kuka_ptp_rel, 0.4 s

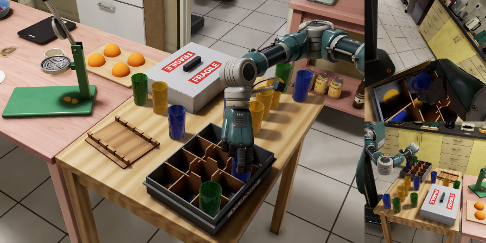R joints 73 41 -81 115 105 -69 -50, 369 8 100, -1 0 -100, -48 88 0, 53, tips 15 13 124, 24 80 125, 6 80 125, -10 43 56, -22 42 51. Torso joints 637. Camera 130 726 832, 39 -67 -63, -87 -50 0

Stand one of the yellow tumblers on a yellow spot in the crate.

PTP_REL {A1 2.68, A2 3.96, A3 4.01, A4 0.88, A5 5.37, A6 -4.39, A7 -1.13}
GRIP(65.9)
SET_thumb({thumb_x -0.1, thumb_y -2.7, thumb_z 0.0})
SET_index({index_x -0.9, index_y 3.1, index_z 0.1})
SET_middle({middle_x 0.0, middle_y 3.6, middle_z 0.0})
SET_ring({ring_x 0.1, ring_y -0.9, ring_z 3.9})
SET_little({little_x 0.9, little_y -2.3, little_z 4.7})
